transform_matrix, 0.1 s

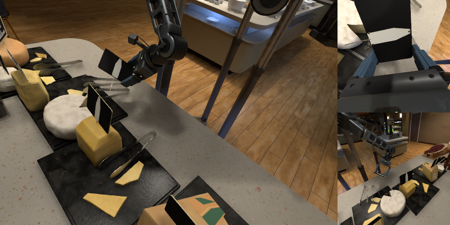R 404 -437 1038, -36 -60 -72, -92 12 36, 88. Camera 1032 -374 1435, -73 14 -67, 3 98 17
matrix: 0.129 -0.924 -0.361 0.404 -0.793 0.123 -0.596 -0.437 0.595 0.363 -0.717 1.038; gripper: 0.088

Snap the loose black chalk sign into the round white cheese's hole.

matrix: 0.448 -0.799 -0.401 0.403 -0.692 -0.027 -0.721 -0.474 0.565 0.601 -0.565 1.047; gripper: 0.083
